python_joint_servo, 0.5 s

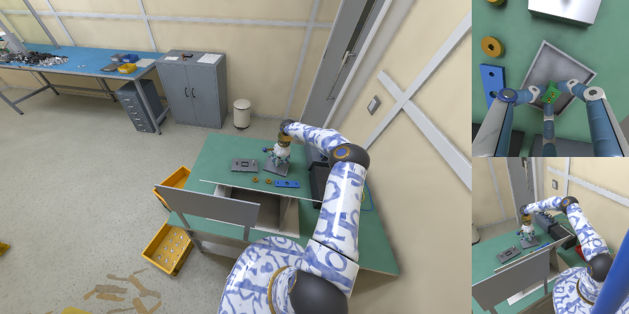R joints 20 67 49 69 -50 65 43, 644 54 45, 0 0 -100, 98 -20 0, 26, tips 0 -16 144, 21 9 146, -22 9 146. Torso joints 595. Base. Head 11 49. Camera 18 167 767, 65 13 -75, 20 -98 0
arm.servo_j([0.341, 1.177, 0.858, 1.200, -0.880, 1.130, 0.756])
arm.gripper.move(0.026)
arm.move_thumb(0.000, -0.016, 0.144)
arm.move_index(0.021, 0.009, 0.146)
arm.move_middle(-0.022, 0.009, 0.146)
torso.move(0.595)
base.move(0.000, 0.000, 0.000)
head.move(0.200, 0.849)

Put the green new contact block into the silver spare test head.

arm.servo_j([0.241, 1.097, 0.926, 1.188, -0.848, 1.242, 0.729])
arm.gripper.move(0.011)
arm.move_thumb(0.000, -0.013, 0.143)
arm.move_index(0.008, 0.006, 0.141)
arm.move_middle(-0.009, 0.005, 0.140)
